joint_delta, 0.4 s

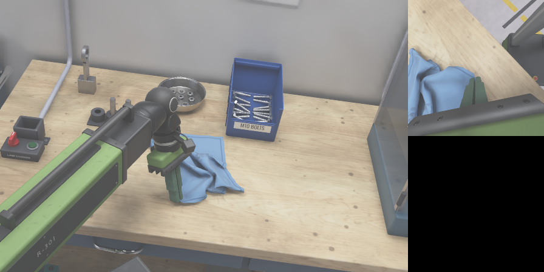R joints 67 83 -16 -95 96, 210 -564 22, -28 -3 -96, -27 96 5, 2. Torso joints 667. Camera -464 24 987, 54 -53 -65, -63 -77 10

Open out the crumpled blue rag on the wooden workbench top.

R414517327398563498
